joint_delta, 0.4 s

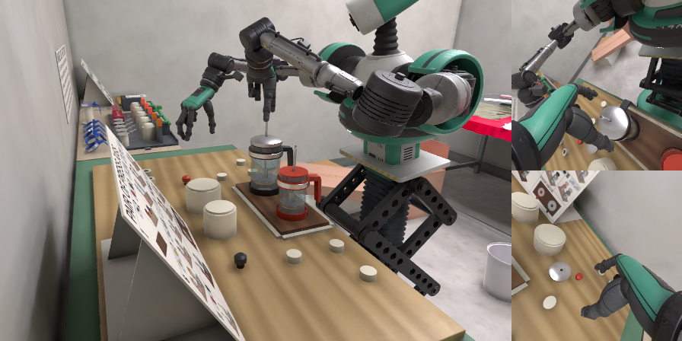R joints 89 70 -74 114 75 -65 26, 522 -230 169, -1 0 -100, 94 35 -1, 83, tips 15 -2 124, 23 96 127, 6 96 126, -10 41 66, -22 39 59. L joints 99 26 -71 97 121 -84 -45, 382 -43 259, -2 1 -100, 50 87 0, 96, tips 15 10 124, 24 -103 125, 6 -104 125, -10 -40 66, -21 -39 60. Torso joints 233. Base. Camera 799 831 466, -38 -85 -36, -92 40 1

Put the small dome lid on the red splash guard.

R455359433509237395906501t499499500i500504498m500500500r500499500l501500500 L522639529543505500578499t500500500i500500500m500500500r500500500l500500500
